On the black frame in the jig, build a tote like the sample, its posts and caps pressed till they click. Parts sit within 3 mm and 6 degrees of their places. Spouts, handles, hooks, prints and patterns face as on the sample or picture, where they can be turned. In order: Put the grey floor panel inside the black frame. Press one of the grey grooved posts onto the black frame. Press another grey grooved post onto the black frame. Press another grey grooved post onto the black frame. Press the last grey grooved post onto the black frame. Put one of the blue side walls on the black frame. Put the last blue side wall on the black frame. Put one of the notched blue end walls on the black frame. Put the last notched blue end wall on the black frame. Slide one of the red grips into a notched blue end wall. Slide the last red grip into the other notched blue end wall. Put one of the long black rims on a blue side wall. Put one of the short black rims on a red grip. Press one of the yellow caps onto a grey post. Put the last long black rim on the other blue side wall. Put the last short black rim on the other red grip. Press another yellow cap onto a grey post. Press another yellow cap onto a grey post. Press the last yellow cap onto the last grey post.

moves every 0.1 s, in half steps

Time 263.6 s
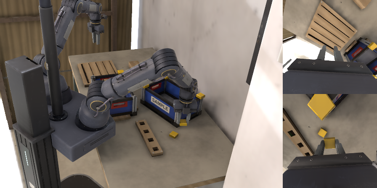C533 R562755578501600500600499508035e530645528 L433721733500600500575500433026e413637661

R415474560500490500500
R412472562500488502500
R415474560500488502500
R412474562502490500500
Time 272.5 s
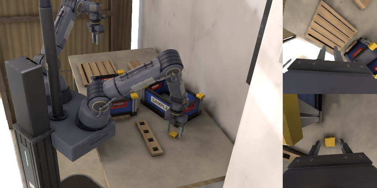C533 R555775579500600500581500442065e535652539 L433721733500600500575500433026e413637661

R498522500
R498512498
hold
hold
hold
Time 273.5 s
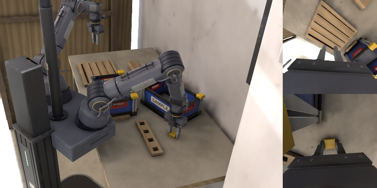C533 R555779579500600500581500442035e536654540 L433721733500600500575500433026e413637661

R498498500500500500490
R500496500500500500490
R500482500500500500490
R496462501
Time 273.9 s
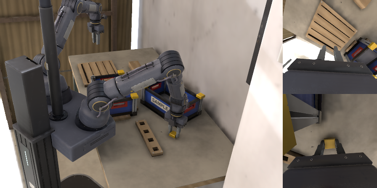C533 R555777579500600500581500442035e536653540 L433721733500600500575500433026e413637661

R486434507500498500500e473460480
R478410516500496500500e462448478
R462406525500492500500
R447414538500488500500
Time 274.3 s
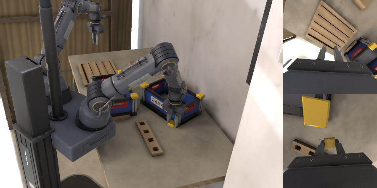C533 R550760582500600500583500445035e528642536 L433721733500600500575500433026e413637661

R437426549500486500500
R430438555500484502500
R425450558500482502500
R421458560500482500500
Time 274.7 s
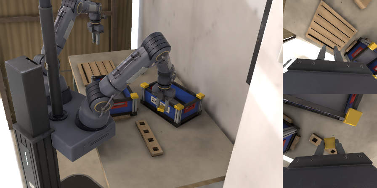C533 R535746594500600500589500455035e520633539 L433721733500600500575500433026e413637661

R418466561500482500500
R416470565500480500500e497498536
R416476565500480500500
R416480565500480502500
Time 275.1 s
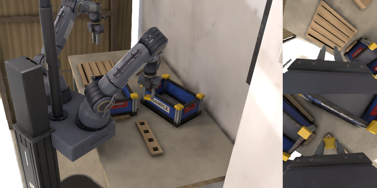C533 R519740607501600500594499467035e518632547 L433721733500600500575500433026e413637661

R416484565502480502500
R416488565502482500500
R411490566500480500500
R411490568500480500500
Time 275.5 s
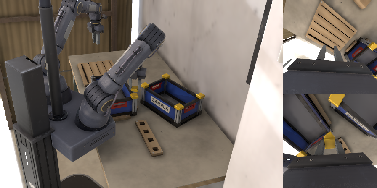C533 R501737621500600500598500482035e516633562 L433721733500600500575500433026e413637661

R413492566502480500500e487522575
R416494565502480500500
R416494565500480500500
R413494566500480500500
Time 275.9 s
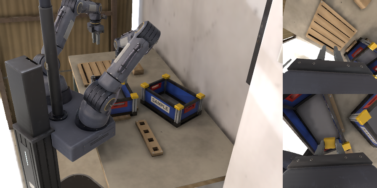C533 R479735638501600499600499499035e511638578 L433721733500600500575500433026e413637661

R411496566502480500500
R416498565502480500500
R413500566502480500500e455538575
R413502566500480500500
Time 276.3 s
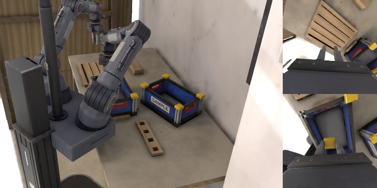C533 R460735654501600500599499514035e500644595 L433721733500600500575500433026e413637661

R416504565502480500500
R416510563502480500500
R423518558502482500500
R437526549502486500500
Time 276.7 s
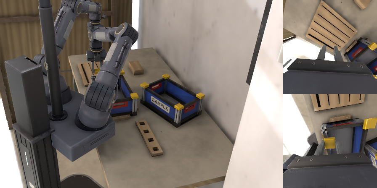C533 R441738668501600500596499529035e486653609 L433721733500600500575500433026e413637661

R459528531502490502500
R479524514
R493512503502498500500
hold
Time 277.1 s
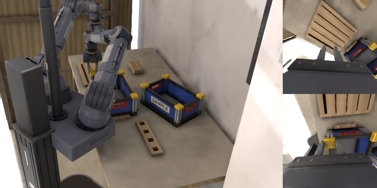C533 R435743673500600500594500533035e480658614 L433721733500600500575500433026e413637661

R501498496500500500500
hold
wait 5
R503498496
R503498495
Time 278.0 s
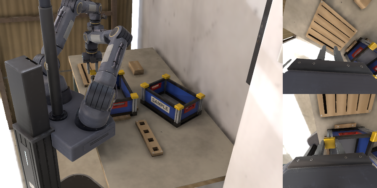C533 R436743673500600500594500533035e481658613 L433721733500600500575500433026e413637661

hold
hold
hold
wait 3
R498510500
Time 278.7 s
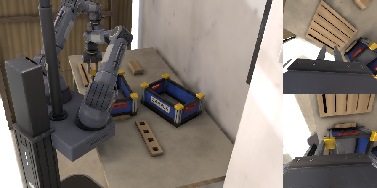C533 R436743672500600500594500533035e481658613 L433721733500600500575500433026e413637661

R498520502e500520510
R500522500
R500520498
R499522496
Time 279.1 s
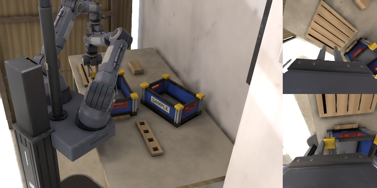C533 R435748673500600500594500533035e481661615 L433721733500600500575500433026e413637661

R498526498
R500524498
R500530498
R500532498
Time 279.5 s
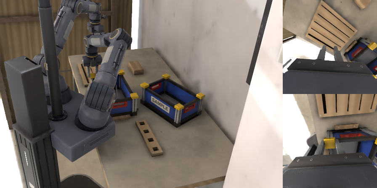C533 R435749673500600500594500533035e480662615 L433721733500600500575500433026e413637661

R500530498
R500518498
R501508496
R500506498
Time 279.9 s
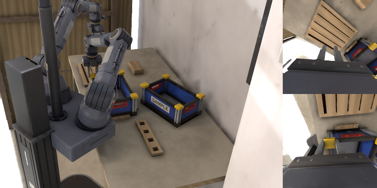C533 R435749673500600500594500533035e481662615 L433722733500600500575500433026e414638661

hold
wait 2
R500504498500500500530
hold
R500502498
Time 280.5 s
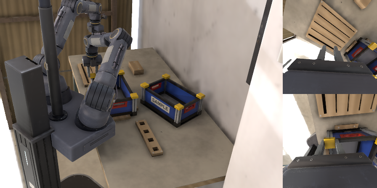C533 R435749673500600500594500533035e481662615 L433721733500600500575500433026e413637661

R500500498
hold
R499494496
R499480496
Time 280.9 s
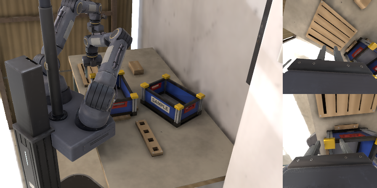C533 R435749673500600500594500533065e480662615 L433721733500600500575500433026e413637661

R501464496
R503438496
R507416493
R524408484e524462472
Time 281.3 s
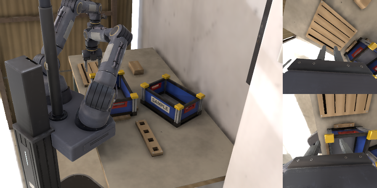C533 R436736673500600500594500533065e481655612 L433721733500600500575500433026e413637661

R541412478
R552430474
R551444471
R537460477
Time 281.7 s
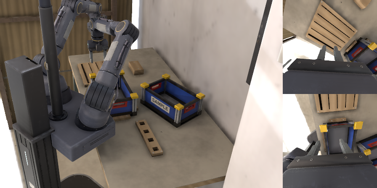C533 R445721668500600500594500533065e489647603 L433721733500600500575500433026e413637661

R523476486
R509490494
R503496496
hold
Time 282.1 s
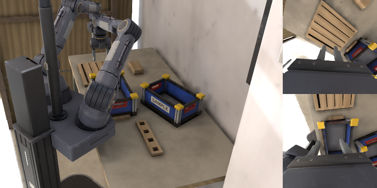C533 R449717666500600500594500533065e491645601 L433721733500600500575500433026e413637661

hold
hold
hold
hold
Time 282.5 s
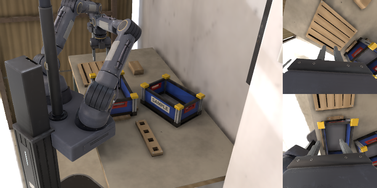C533 R449717666500600500594500533065e491645601 L433721733500600500575500433026e413637661

hold
hold
hold
hold
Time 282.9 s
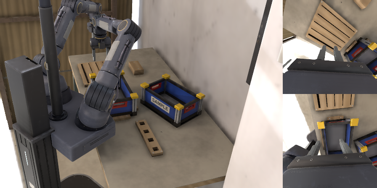C533 R449717666500600500594500533065e491645601 L433721733500600500575500433026e413637661

done
